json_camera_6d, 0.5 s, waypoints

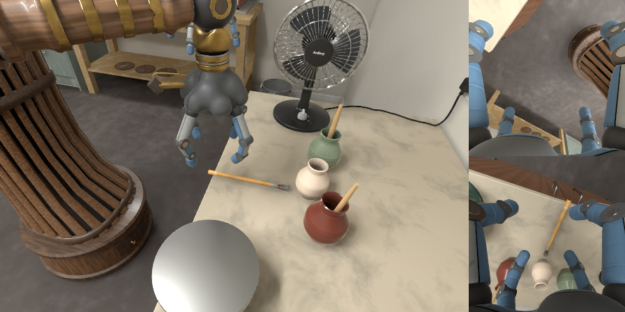R -42 -28 584, -2 75 66, 66 -49 57, 111, tips 0 -70 179, 60 0 179, 0 60 179, -60 0 179. L -99 -379 824, -4 74 67, -24 64 -73, 195, tips 0 110 179, 110 0 179, 0 -110 179, -110 0 179. Camera 526, 4 -75 -66
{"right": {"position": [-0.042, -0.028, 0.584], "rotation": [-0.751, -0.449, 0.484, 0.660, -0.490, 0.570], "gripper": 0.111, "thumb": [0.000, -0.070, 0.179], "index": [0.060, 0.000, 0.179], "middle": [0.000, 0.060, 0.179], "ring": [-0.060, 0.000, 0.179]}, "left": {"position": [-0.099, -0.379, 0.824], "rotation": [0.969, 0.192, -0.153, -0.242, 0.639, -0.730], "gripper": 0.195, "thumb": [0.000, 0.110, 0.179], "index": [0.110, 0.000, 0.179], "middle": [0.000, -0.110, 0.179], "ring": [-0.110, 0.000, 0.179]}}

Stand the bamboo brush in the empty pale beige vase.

{"right": {"position": [0.049, -0.004, 0.630], "rotation": [-0.562, -0.539, 0.627, 0.827, -0.371, 0.422], "gripper": 0.078, "thumb": [0.000, -0.050, 0.179], "index": [0.047, 0.000, 0.178], "middle": [0.000, 0.047, 0.178], "ring": [-0.047, 0.000, 0.178]}, "left": {"position": [-0.099, -0.379, 0.825], "rotation": [0.969, 0.192, -0.153, -0.242, 0.639, -0.730], "gripper": 0.195, "thumb": [0.000, 0.110, 0.179], "index": [0.110, 0.000, 0.179], "middle": [0.000, -0.110, 0.179], "ring": [-0.110, 0.000, 0.179]}}
